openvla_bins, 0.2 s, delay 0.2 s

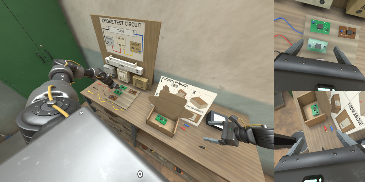R 424 235 541, -49 23 84, 65 -55 53, 110. L -207 -33 954, 26 32 91, 83 40 -38, 103. Base. Camera 751, 0 -69 -72

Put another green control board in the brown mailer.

128 128 128 128 128 128 255 128 139 140 128 128 128 238 128 128 128
